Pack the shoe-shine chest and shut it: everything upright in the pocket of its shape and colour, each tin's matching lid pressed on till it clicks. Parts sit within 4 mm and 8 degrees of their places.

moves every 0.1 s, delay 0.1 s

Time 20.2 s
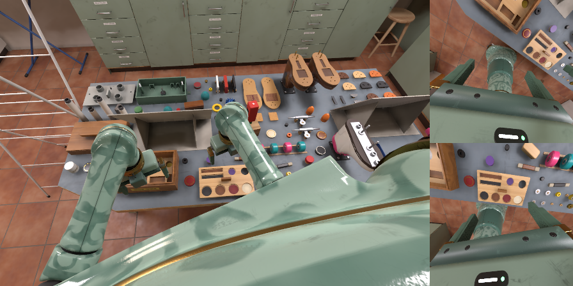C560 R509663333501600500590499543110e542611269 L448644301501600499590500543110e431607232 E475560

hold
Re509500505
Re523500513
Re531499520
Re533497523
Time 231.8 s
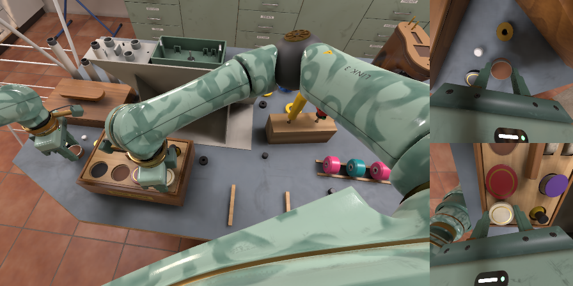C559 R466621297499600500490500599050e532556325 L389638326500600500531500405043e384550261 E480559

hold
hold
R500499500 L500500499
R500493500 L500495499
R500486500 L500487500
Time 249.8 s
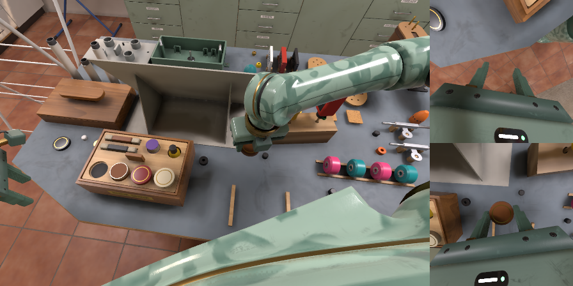C559 R516614317498599515597498523050e587551323 L386617288500600500550500413053e365533225 E480559

R467495494499482501500
R467495494499482501500
R466494493499482501500
R466494493499482501500
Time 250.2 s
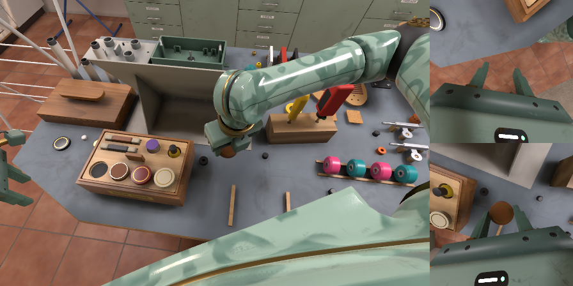C559 R501612314494599513587500549050e574552327 L386617288500600500550500413053e365533225 E480559

R466495494500482501500
R466495493500482501500
R466494493500482501500
R467494493500482501500
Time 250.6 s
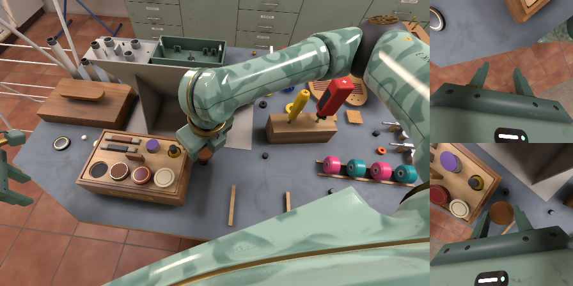C559 R486610311490599510571500571050e560552330 L386617288500600500550500413053e365533225 E480559

R467495493500482502500
R466495494501482502500
R466494494501482502500
R466494493501482502500
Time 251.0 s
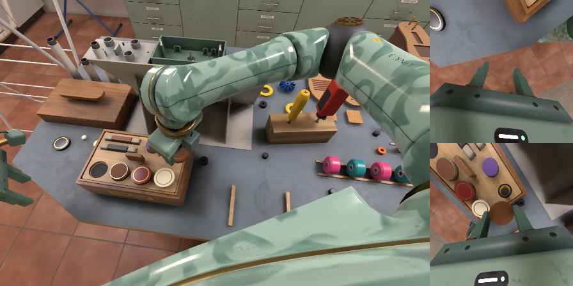C559 R471608308486599507549501587050e547553329 L386617288500600500550500413053e365533225 E480559

R466495493501482502500
R466496493501482502500
R464497493501482502500e470508491
R462499492501483502500e468509489
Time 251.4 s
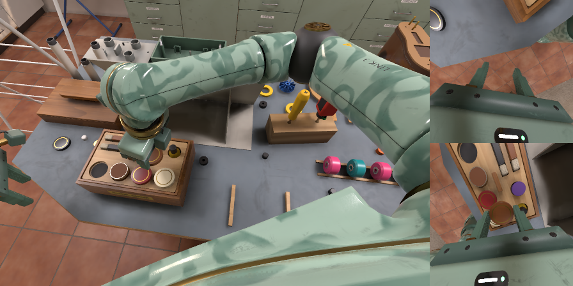C559 R456606305482598503523501597050e534555326 L386617288500600500550500413053e365533225 E480559

R460501492501483502500e467508487
R460504492501483501500e466508484
R461506493501484501500
R470505494501488501500
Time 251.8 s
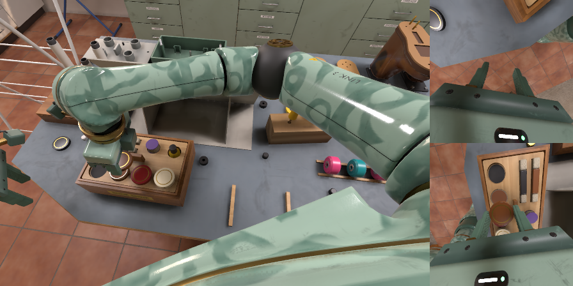C559 R439608301481598499497500600050e519558319 L386617288500600500550500413053e365533224 E480559

R480503496500492501500
R490501498500496501500
R497500500
hold
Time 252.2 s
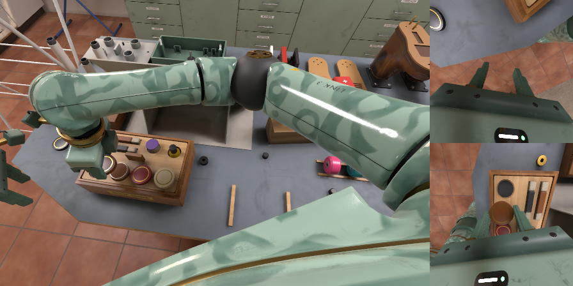C559 R433609300480598498489500599050e514559316 L386617288500600500550500413053e365533225 E480559

hold
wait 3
R502504500
R505509501
R507514502
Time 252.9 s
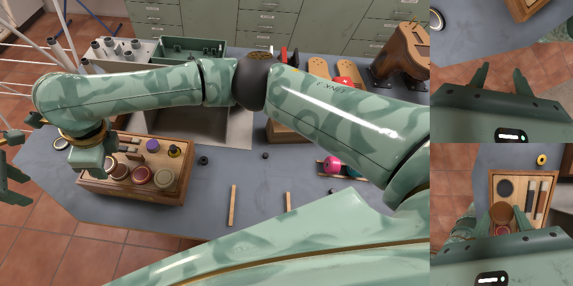C559 R434611301480598498490500599050e515560316 L386617288500600500550500413053e365533225 E480559

R508517502
R506516502
R503512501
R501506500
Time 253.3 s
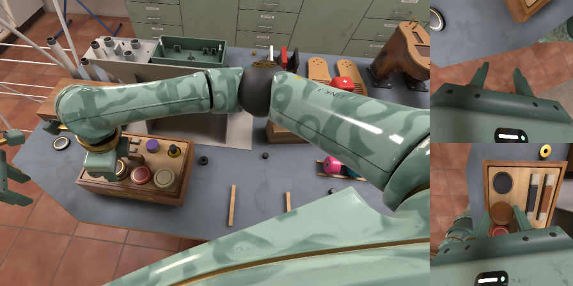C559 R436617302480598498490500599050e518564316 L386617288500600500550500413053e365533224 E480559

hold
hold
hold
R500501500
R500502500
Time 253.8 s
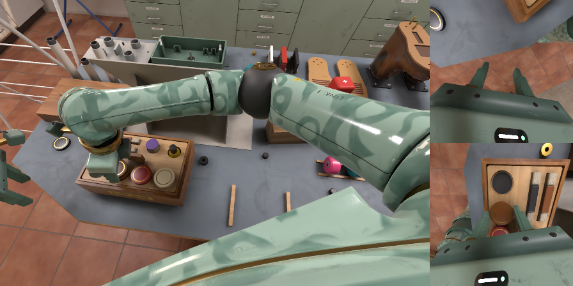C559 R436618302480598498490500599050e518564316 L386617288500600500550500413053e365533224 E480559

R500503499
R500504499
R500504499
R501504500
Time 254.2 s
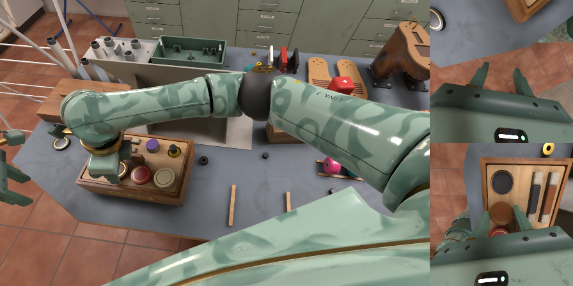C559 R436620301480598498489500599050e518565315 L386617288500600500550500413053e365533224 E480559

R501504500
R501506500
R501508500
R501510500
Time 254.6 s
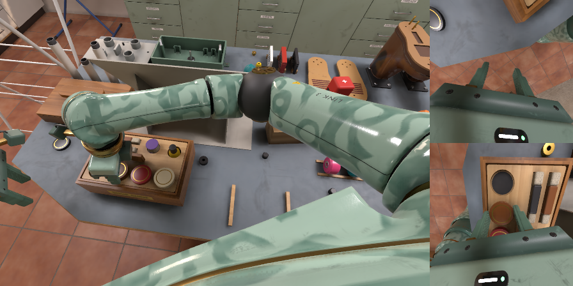C559 R436620302479598498489500599050e518566315 L386617288500600500550500413053e365533225 E480559

R501511500
R501511500
R501511500
hold
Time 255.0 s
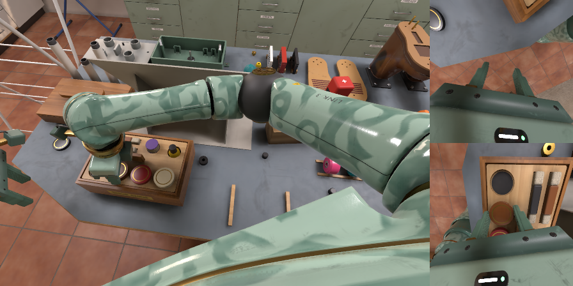C559 R436621302479598498490500599050e518566315 L386617288500600500550500413053e364533225 E480559

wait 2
R501505500
R501501499500500499510
R501500499
hold
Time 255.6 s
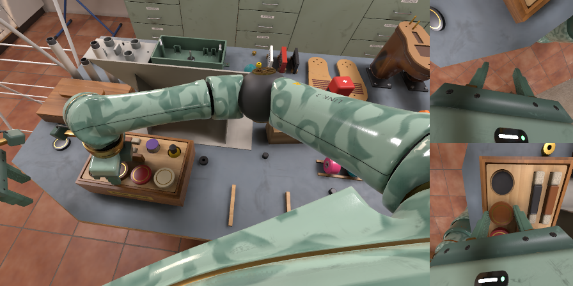C559 R436621301480598498490500599060e518566315 L386617288500600500550500413053e365533224 E480559

hold
R500498499
R501493500
R503486500
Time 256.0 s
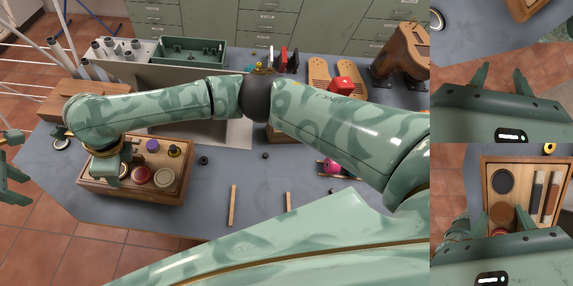C559 R436620301480598498490500599060e518565315 L386617288500600500550500413053e365533224 E480559

R506475500
R509467501
R516472502499504499500
R523483502498508499500
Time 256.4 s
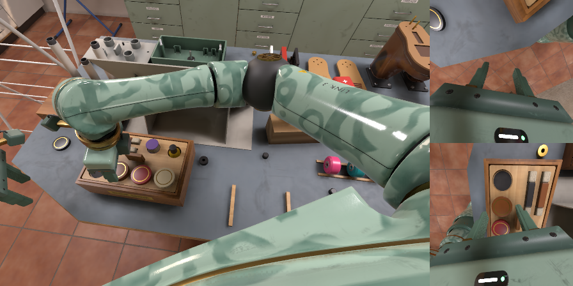C559 R439609302480598498490500600060e521558320 L386617288500600500550500413053e365533224 E480559

R532493504497513498500
R540500505497517497500
R543503505497518497500e536499511
R544504504496518497500e537500509
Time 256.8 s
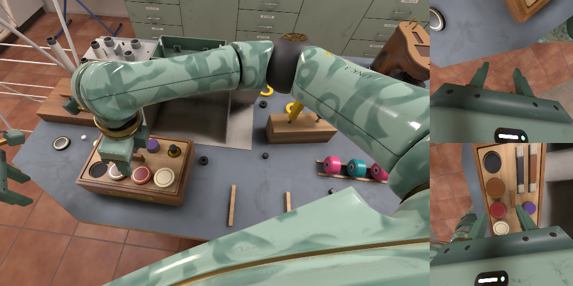C559 R454606304482598499512503599060e535556326 L386617288500600500550500413053e365533224 E480559

R544504504496519496500e537498508
R544504505497520496500
R544504505497519497500
R544504505497519497500
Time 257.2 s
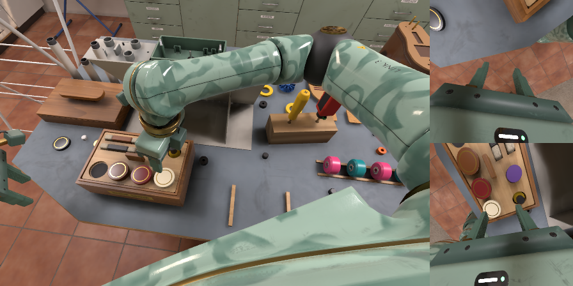C559 R473608306486599499539507592060e551555329 L386617288500600500550500413053e365533225 E480559

R544504505497519497500
R544504505498519497500
R544504505498519496500
R543504504498519496500
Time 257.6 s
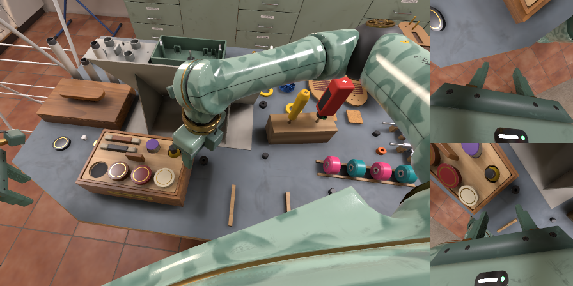C559 R491610308489599499564508577060e569552328 L386617288500600500550500413053e365533225 E480559

R543504504498519497500
R543503504498519497500e542499486
R544503503498519497500e542497483
R543504502499519497500
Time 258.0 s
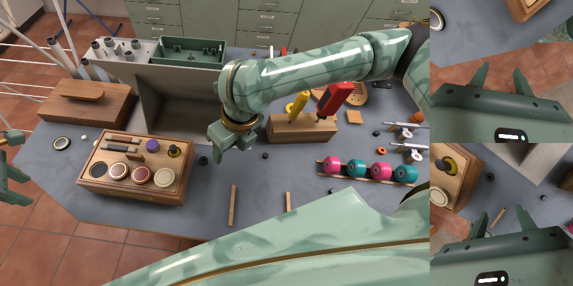C559 R510611310493600498583507555060e587551323 L386617288500600500550500413053e365533225 E480559

R543504502499519497500
R543503502499519498500
R542503501499519498500
R542503500499519497500
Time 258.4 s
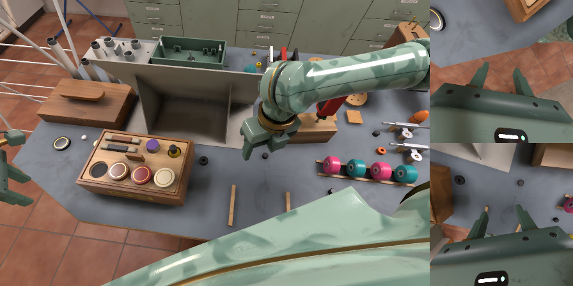C559 R529613311495600499596505528060e605547312 L386617288500600500550500413053e365533225 E480559

R542503500500519497500
R543503499500519498500
R543503499500519498500
R543503498500519498500
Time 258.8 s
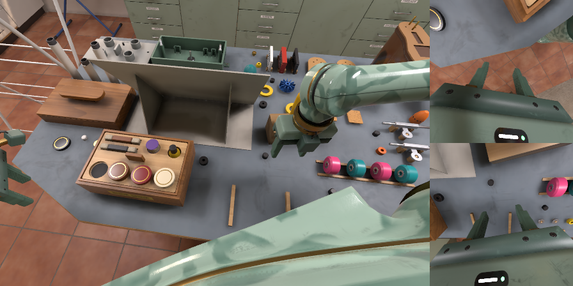C559 R548614312498600499600502499060e619541297 L386617288500600500550500413053e365533225 E480559

R542503498500519498500
R543503497500519498500
R543503497500519498500
R543503496500519498500
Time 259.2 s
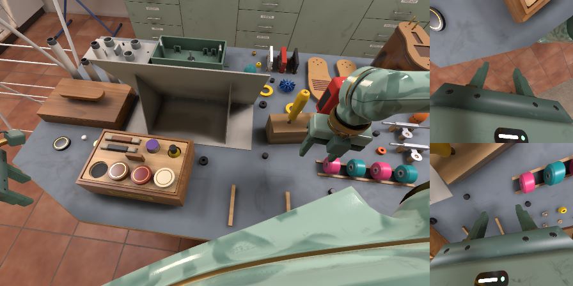C559 R567616311501600500596499471060e628534281 L386617288500600500550500413053e365533225 E480559

R542503495500519498500e511486463
R542503495500519498500
R542503495500519498500
R543503494501519498500
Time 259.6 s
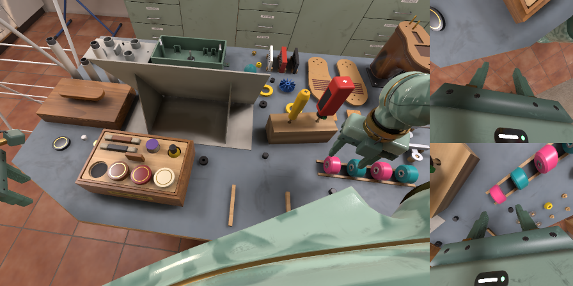C559 R585617309503600499583497444060e632527266 L386617288500600500550500413053e365533224 E480559

R542503493501519499500
R542502493501519499500
R542502494501519498500e500493476
R542503494501518498500e500495478
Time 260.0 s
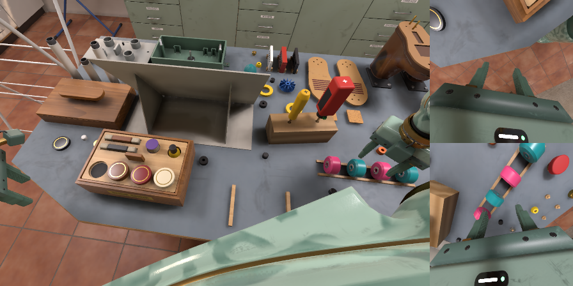C559 R604618306504600499563497423060e632522254 L386617288500600500550500413053e365533224 E480559

R543503493501519499500e499496481
R543503493501519499500e498496486
R543503493501519498500e499498487
R542503494501519498500
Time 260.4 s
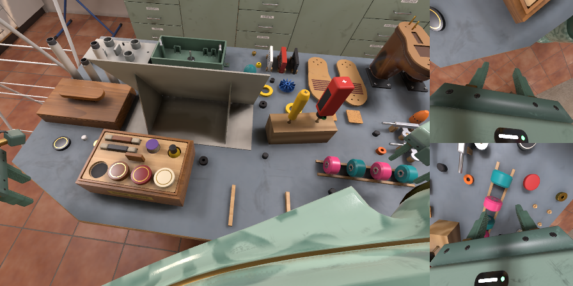C559 R623620304506600499539497408060e632521247 L386617288500600500550500413053e365533225 E480559

R542503493501519498500
R542503493501519498500
R543503493502519498500e500505496
R542504493502518498500e500506496
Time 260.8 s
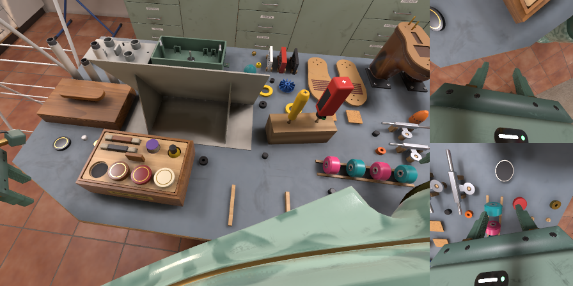C559 R641621301508600499510498401060e632521246 L386617288500600500550500413053e365533225 E480559

R535512494501515499500e502510505
R526520496501511499500
R515523499
R506519499500501499500
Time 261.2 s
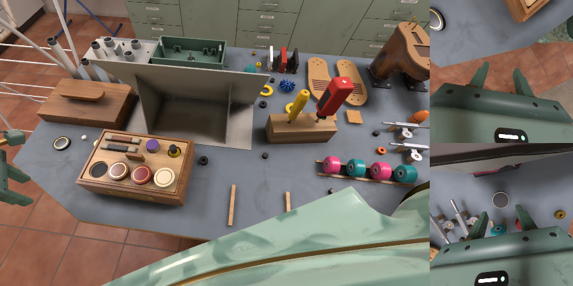C559 R655628299509600499490500401060e632526249 L386617288500600500550500413053e365533225 E480559

R501511500
hold
hold
hold
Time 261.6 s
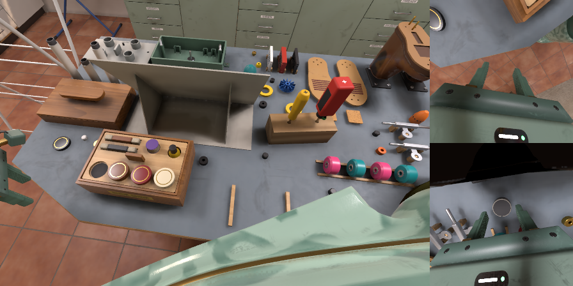C559 R656632299509600499490500401060e633527251 L386617288500600500550500413053e365533225 E480559

R500507499
R501514499
R502516500
R502514500500501500500e500508506
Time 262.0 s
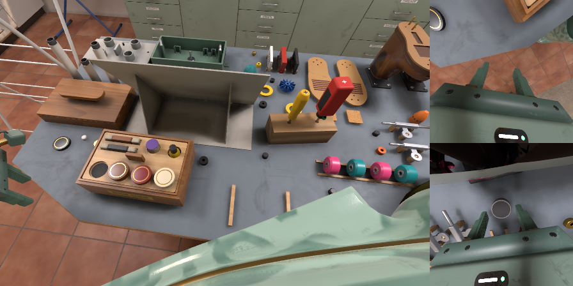C559 R656636299509600499490500401060e633529254 L386617288500600500550500413053e365533225 E480559

R501508500
hold
hold
R500500500500500500479
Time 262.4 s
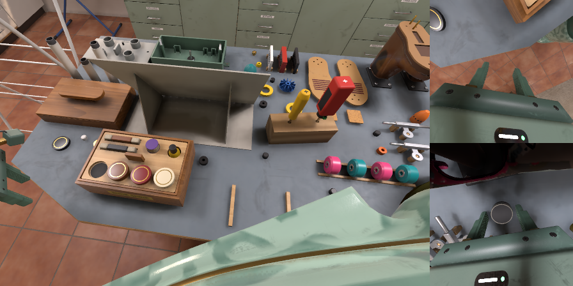C559 R657638299509600499489500401060e633530254 L386616288500600500550500413053e365533224 E480559

hold
hold
hold
hold
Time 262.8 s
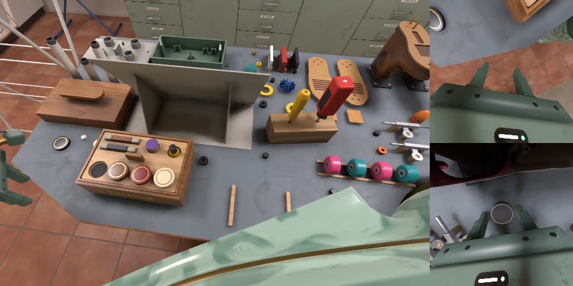C559 R657639299509600499489500401055e633530255 L386617288500600500550500413053e365533224 E480559

hold
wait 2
R500499499500500500494
hold
hold
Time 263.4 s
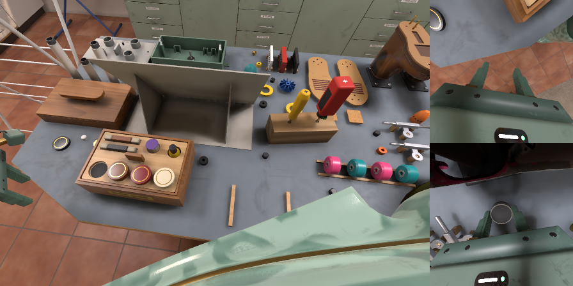C559 R657638298509600499489500401043e633530254 L386617288500600500550500413053e365533224 E480559

hold
R499493500
R498485500
R497473500
R495463500500499500500
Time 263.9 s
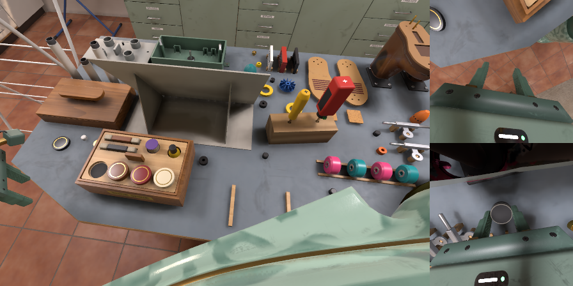C559 R656634299510600499489500401043e633527251 L386617288500600500550500413053e365533224 E480559

R488462502500495500500e497483480
R480468504499491501500e497487484
R473479506499486501500e497489492
R467489508498483501500e499495499
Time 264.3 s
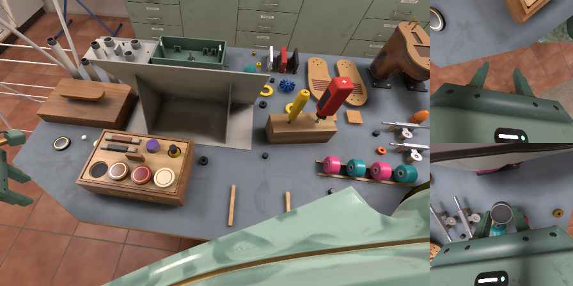C559 R650619300509600500499500400043e631521245 L386617288500600500550500413053e365533225 E480559

R464494509498482502500
R465496509499481502500
R465498508499481502500
R464497509499481501500
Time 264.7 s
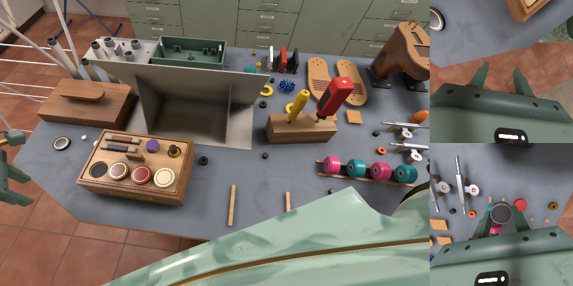C559 R634617304508600500527498404043e631520246 L386617288500600500550500413053e365533225 E480559

R464496509499481501500e501503509
R465496509499482502500e501505509
R465496508499482502500e501505512
R465496508499481501500e501504515
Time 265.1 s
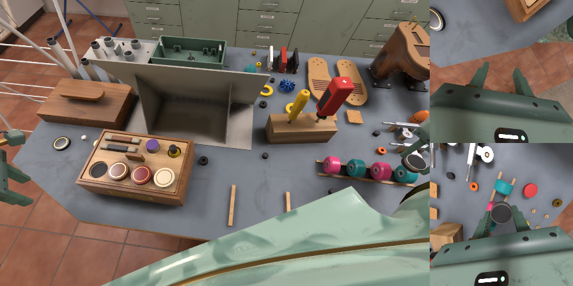C559 R619615308506600500553497415043e632521251 L386617288500600500550500413053e365533225 E480559

R465497508499481501500e501505518
R465497508499481502500e501507518
R465496508499482502500e500508520
R465496508500482501500e500508520
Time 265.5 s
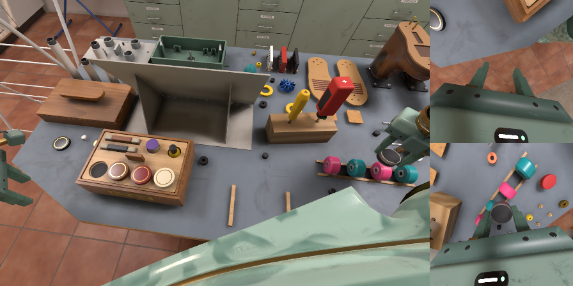C559 R603614311504600500575497434043e632523259 L386617288500600500550500413053e365533225 E480559

R465496506500481501500e499508521
R465496506499481502500e498510523
R465497504499482502500
R465496504500482501500
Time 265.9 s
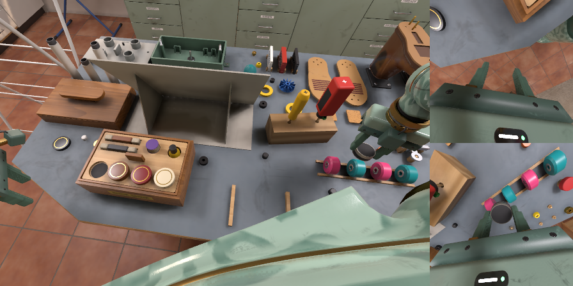C559 R588613314503600500591497458043e631527268 L386617288500600500550500413053e365533225 E480559

R465496503500481501500
R465496502499481502500
R465496501500481502500
R465496501500482501500
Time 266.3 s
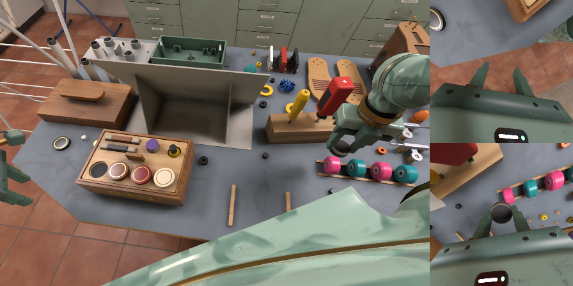C559 R572611315501600500599499485043e629532280 L386617288500600500550500413053e365533225 E480559

R465496500500482501500
R466497499500481501500
R466497498500481502500
R465496497500481502500
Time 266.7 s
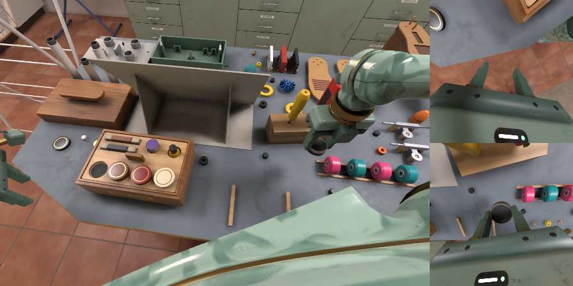C559 R557610315500600500599500513043e622539293 L386617288500600500550500413053e365533225 E480559

R465496497500481501500
R465496496500482501500e476511531
R465496495500482502500
R466496494500481502500
